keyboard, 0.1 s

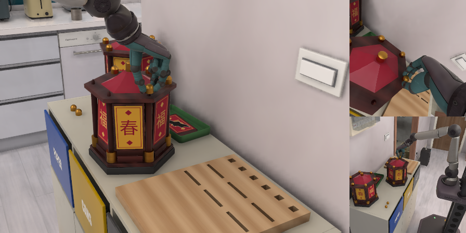R -54 322 863, 0 100 0, 83 0 56, 13, tips 14 31 125, 24 60 126, 6 60 126, -11 43 56, -22 42 51. Base. Camera 1450, 1 42 91, 100 -2 0

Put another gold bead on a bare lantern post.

> f1 x13
